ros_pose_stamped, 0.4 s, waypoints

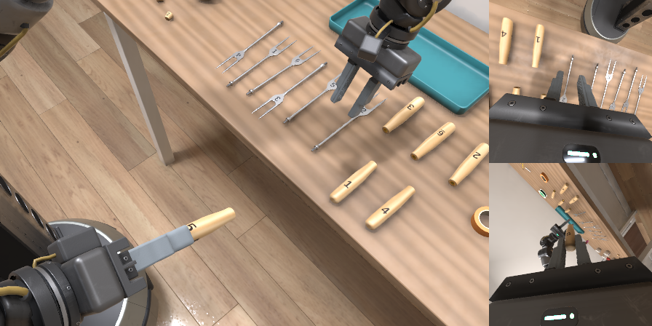R 461 335 225, -12 87 -47, -46 -47 -75, 19. L 354 688 96, -4 -40 -92, -99 -11 9, 28. Camera 673 309 664, -47 27 -84, 56 82 -5
right_pose: {position: {x: 0.4612, y: 0.3345, z: 0.2250}, orientation: {x: -0.839, y: 0.175, z: 0.173, w: 0.484}}
right_gripper: {position: 0.0186}
left_pose: {position: {x: 0.3540, y: 0.6878, z: 0.0958}, orientation: {x: 0.736, y: -0.646, z: 0.119, w: 0.165}}
left_gripper: {position: 0.0277}

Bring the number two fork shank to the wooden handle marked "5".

right_pose: {position: {x: 0.4612, y: 0.3348, z: 0.2248}, orientation: {x: -0.840, y: 0.175, z: 0.173, w: 0.484}}
right_gripper: {position: 0.0000}
left_pose: {position: {x: 0.3372, y: 0.7392, z: 0.0850}, orientation: {x: 0.738, y: -0.661, z: 0.104, w: 0.092}}
left_gripper: {position: 0.0320}
